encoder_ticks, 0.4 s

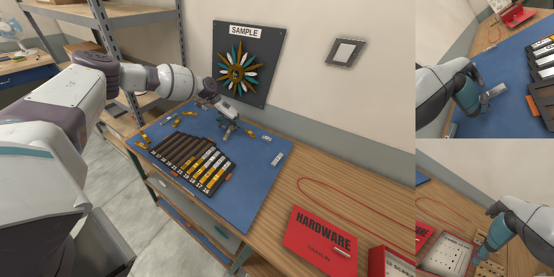R joints 14 90 19 130 -106 72 -138, 556 -414 320, 0 0 -100, 100 0 0, 119, tips 21 -14 152, 30 130 154, 6 130 155. L joints 106 59 -109 77 141 -51 -82, 747 371 49, 4 -12 -99, -27 95 -12, 9, tips 24 -37 133, 26 -79 135, 9 -54 92. Torso joints 498. Base. Head 39 44. Camera 167 51 620, 56 45 -70, 63 -78 0
2209,3067,2264,3526,837,2864,481,119,21,-14,152,30,130,154,6,130,155,3252,2715,813,2919,3653,1469,1110,9,24,-37,133,26,-79,135,9,-54,92,498,0,0,2048,2490,2553

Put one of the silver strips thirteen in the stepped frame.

2209,3066,2264,3526,837,2865,481,119,21,-14,152,30,130,154,6,130,155,3249,2716,814,2919,3653,1472,1107,9,24,-37,133,26,-79,136,9,-54,92,498,0,0,2048,2490,2553
